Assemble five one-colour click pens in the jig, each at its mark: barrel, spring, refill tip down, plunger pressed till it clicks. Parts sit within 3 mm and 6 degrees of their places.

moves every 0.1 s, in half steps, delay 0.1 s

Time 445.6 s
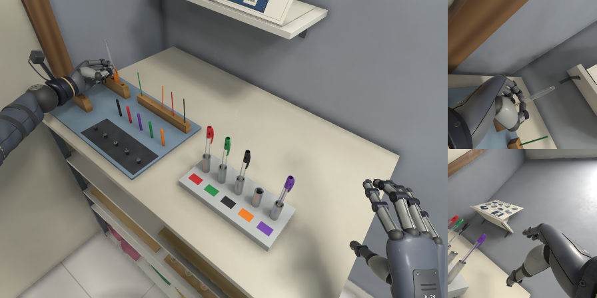C547 R565594303494542590497409542096t515488623i521606624m504606625r487607622l472604602e550567180 L426611435592498538538488408000t518463606i519447607m507455564r490458557l478459552e388600315

hold
L498498498
hold
hold
hold
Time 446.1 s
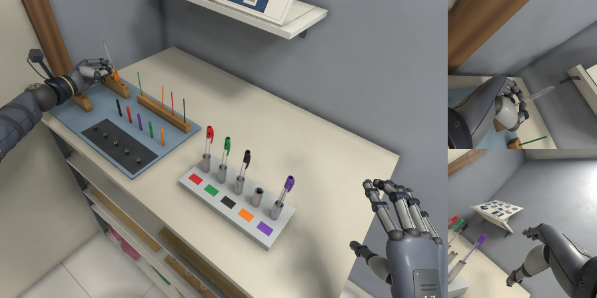C547 R565593303494542590497409542096t515488623i521606624m504606625r487607622l472604602e550567180 L425611434592498538538488408000t518463606i519447607m507455564r490458557l478459552e387600315

L502500500499500504500
L504500501496500511500
L507498505492500517500
L509498505489500524500
L511500504488500528500e436474520
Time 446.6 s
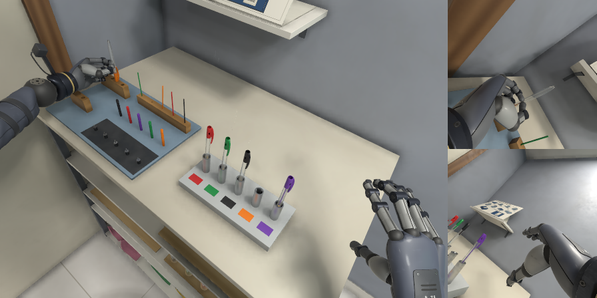C547 R565593303494542590497409542096t515488623i521606624m504606625r487607622l472604602e550567180 L427611435592509538539488409000t518463606i519447607m507455564r490458557l478459552e382599315

L513498504488502528500e472486516
L515498504488502528500e514500510
L517498506487500532500e534504509
R502500500 L517500508485498535500e537502515
L515500508485498537500e533498521
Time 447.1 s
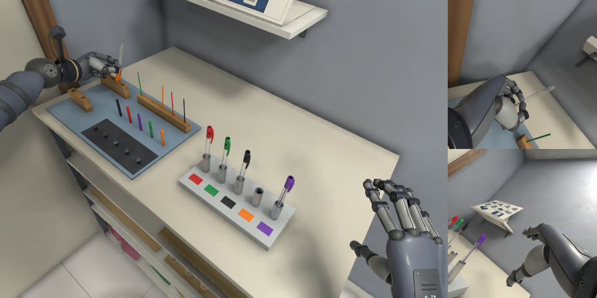C547 R565593303494542590497409542096t515488623i521606624m504606625r487607622l472604602e550567180 L431612436585541534542489410000t518463606i519447607m507455564r490458557l478459552e380596320

L513502508485500537500e530494524
L513504506485500535500
L513506504485500535500
L511506504487500534500
L511506506487500536500
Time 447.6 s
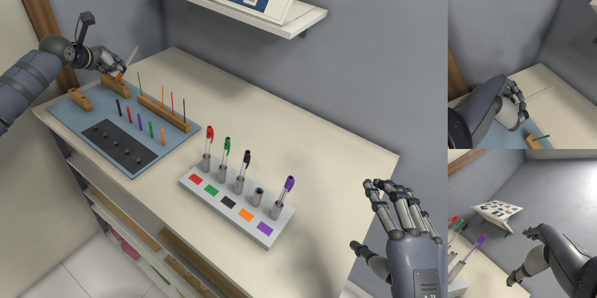C547 R565593303494542590497409542096t515488623i521606624m504606625r487607622l472604602e550567180 L434614437569567528545491411000t518463606i519447607m507455564r490458557l478459552e386594325

L513508506485500537500
L513506506485500535500
L513508504485500535500
L513506504485500535500
L513504504487500534500
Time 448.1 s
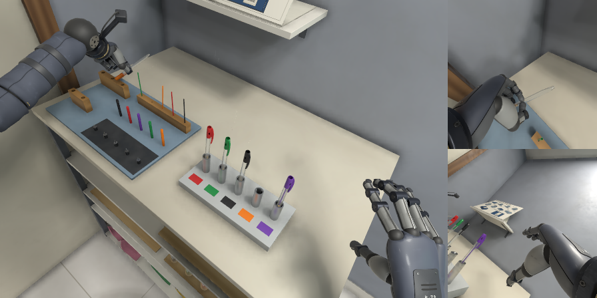C547 R565593303494542590497409542096t515488623i521606624m504606625r487607622l472604602e550567180 L436617438543589518548494412000t518463606i519447607m507455564r490458557l478459552e393589334

L511500504487502534500
L508500503485502535500
L507498503485500535500
L506496501487500534500
L512482496489504534500
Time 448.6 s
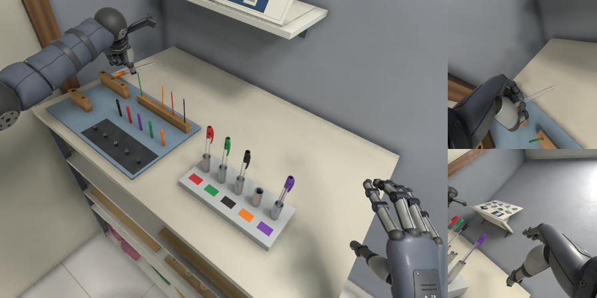C547 R565593303494542590497409542096t515488623i521606624m504606625r487607622l472604602e550567180 L437618439512599505548498413000t518463606i519447607m507455564r490458557l478459552e402581343

L518466485491510534500
L523452478492514531500
L526446474492516531500
L530446471494518529500
L534454467496522525500
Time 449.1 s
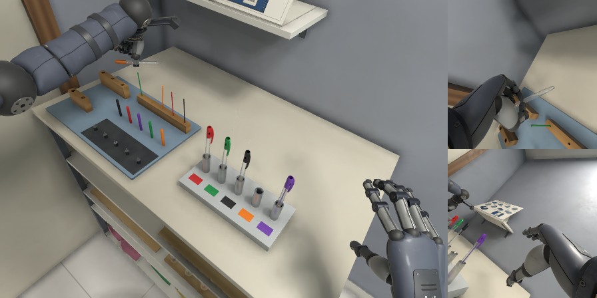C547 R565593303494542590497409542096t515488623i521606624m504606625r487607622l472604602e550567180 L442606433480598498536506407000t518463606i519447607m507455564r490458557l478459552e411574348

L537460462499526520500
L540464458501528518500
L538468458500528516500
L535472461500524514500e496504499
L526480470499518510500
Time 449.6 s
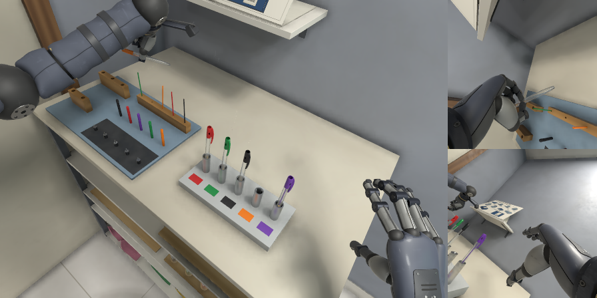C547 R565593303494542590497409542096t515488623i521606624m504606625r487607622l472604602e550567180 L450597423465594505513510401000t518463606i519447607m507455564r490458557l478459552e412576346

L519486481499514506500
L510492488499508504500
hold
L500500500500500500500
hold
L500500500
L502498498500502500500
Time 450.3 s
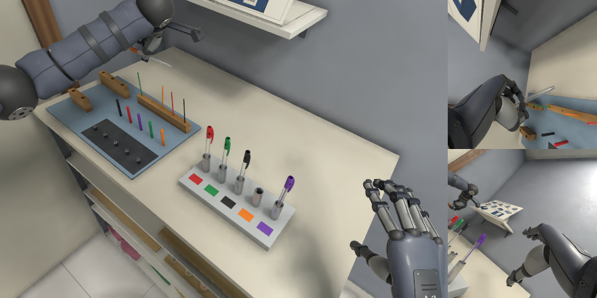C547 R565593303494542590497409542096t515488623i521606624m504606625r487607622l472604602e550567180 L454594420461592508504510401000t518463606i519447607m507455564r490458557l478459552e411576346

L503496495500502502500
L503496495501504504500
L505496493501504504500
L507496493501504504500
L507496493501504504500
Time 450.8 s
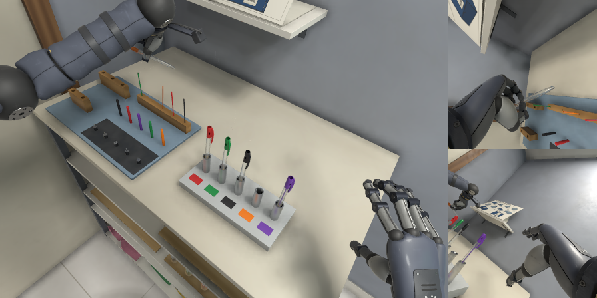C547 R565593303494542590497409542096t515488623i521606624m504606625r487607622l472604602e550567180 L455593419459591509502511401000t518463606i519447607m507455564r490458557l478459552e411576346

L507496493501504504500
L507496493501504504500
L507496493501504504500
L505496493501506504500
L505496493
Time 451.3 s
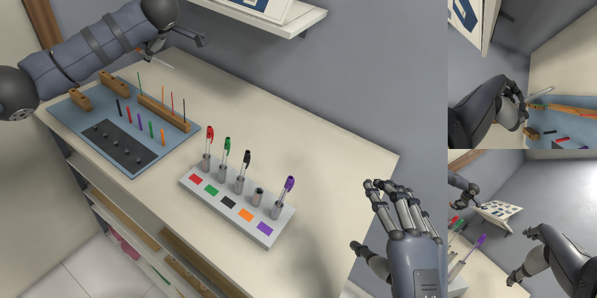C547 R565593303494542590497409542096t515488623i521606624m504606625r487607622l472604602e550567180 L457592417456589511498511401000t518463606i519447607m507455564r490458557l478459552e412576346

L505496493501504504500
L507496493501504504500
L507496493501504504500
L505496493501504504500
L505496493501504504500
